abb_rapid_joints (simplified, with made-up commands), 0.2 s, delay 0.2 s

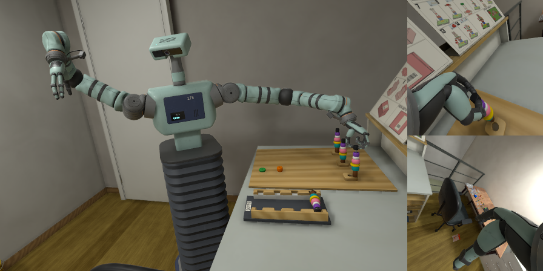R joints 40 126 -10 101 149 -92 43, 339 -421 513, 0 0 -100, 100 0 0, 81, tips 13 -10 103, 18 89 104, 3 90 105. L joints 7 78 -5 72 101 -55 34, 451 620 146, 17 -30 -94, -86 -50 0, 7, tips 15 -25 90, 15 -51 91, 6 -38 53. Torso joints 401. Base. Camera 1279 -111 565, -95 15 -29, 19 97 -13
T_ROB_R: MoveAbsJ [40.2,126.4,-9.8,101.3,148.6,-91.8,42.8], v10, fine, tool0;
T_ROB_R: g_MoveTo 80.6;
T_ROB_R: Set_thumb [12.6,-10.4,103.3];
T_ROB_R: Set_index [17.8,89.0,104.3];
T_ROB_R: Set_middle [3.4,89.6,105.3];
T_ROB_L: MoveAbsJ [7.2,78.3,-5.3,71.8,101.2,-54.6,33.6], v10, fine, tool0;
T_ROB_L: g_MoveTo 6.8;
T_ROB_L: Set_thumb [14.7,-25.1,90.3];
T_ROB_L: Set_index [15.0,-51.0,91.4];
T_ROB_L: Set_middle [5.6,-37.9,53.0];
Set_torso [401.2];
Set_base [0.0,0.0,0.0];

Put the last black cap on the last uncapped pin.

T_ROB_L: MoveAbsJ [7.2,77.3,-5.6,71.2,100.5,-53.8,32.8], v20, fine, tool0;
T_ROB_L: g_MoveTo 10.5;
T_ROB_L: Set_thumb [14.7,-21.9,90.2];
T_ROB_L: Set_index [14.9,-53.5,91.6];
T_ROB_L: Set_middle [5.6,-37.5,53.2];
Set_base [-0.1,0.0,0.0];
